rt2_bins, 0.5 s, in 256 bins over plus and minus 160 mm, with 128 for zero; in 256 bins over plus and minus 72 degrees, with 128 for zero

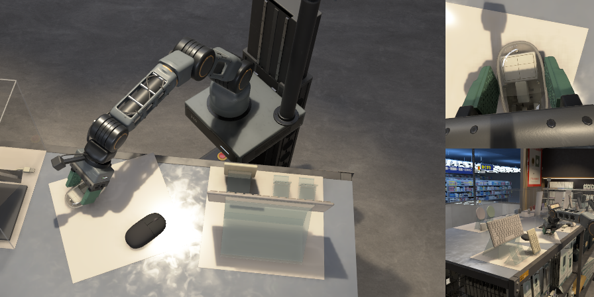R 695 148 25, 59 2 -80, 4 -100 0, 57. Camera 886 878 1251, -38 -41 -83, -77 64 3

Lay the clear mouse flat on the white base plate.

0 128 128 131 128 128 128 3
